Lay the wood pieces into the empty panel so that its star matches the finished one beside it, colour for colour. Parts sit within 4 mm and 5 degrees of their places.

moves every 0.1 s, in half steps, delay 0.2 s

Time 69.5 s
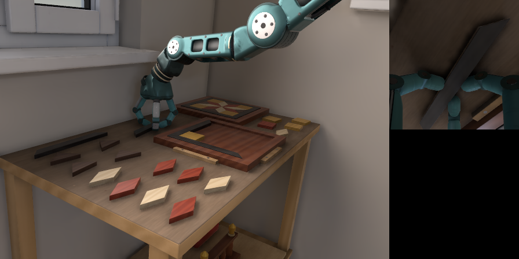C517 R475578487501600500591499459026t500476636i517510636m482510636e539500440

R517470490i498497498m502497498
R544466477i498497498m502497498
R575468464499500498500i498497498m502497498
R598474451497502495500i498497498m501497498
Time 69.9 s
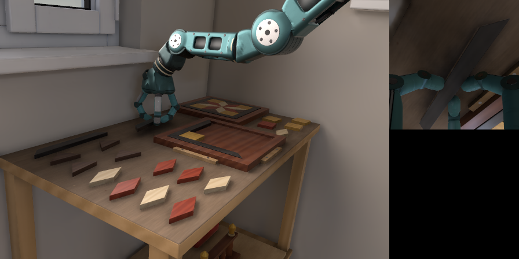C517 R477573486501600500591499459026t500476636i517510636m483510636e541503438

R612482443i499497499m501497499
R617488440497504495500i499496499m501497499
R617494440495506494500i499496499m501497499
R617498442495506494500i499496499m501496499
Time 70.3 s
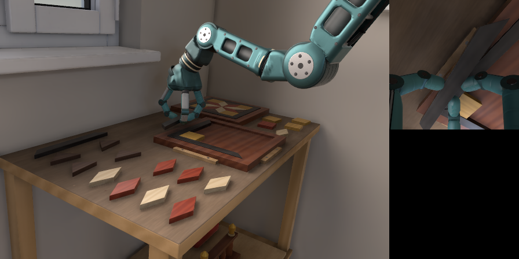C517 R497568476502600499591498458026t500476636i517510636m482510636e557517426

R617500442497506495500i499496498m501496499
R617502440497508495500i499496498m501496499
R615508442497510495500i499496498m501496498
R607512446497512495500i499496499m501496499
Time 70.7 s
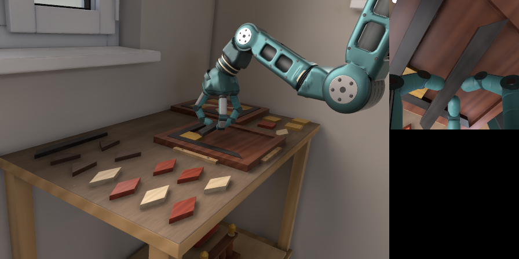C517 R521567464505600497589495454026t500476636i517510636m482510636e575525412

R588514457497512495500i499496499m501496499
R558516471497508495500i499496499m501496499
R531516486499504496500i499496498m501496498
R512510495i499496498m501496498
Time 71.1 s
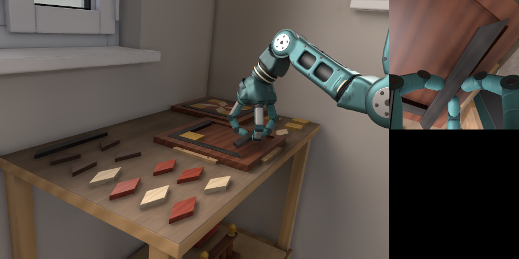C517 R542569454507600495585492447026t500476636i517510636m483510636e589527396

Ri499496498m501496498
Ri499496499m501496499
Ri499496499m501496499
Ri499496499m501496499
R498504499502502501500i499496498m501496498
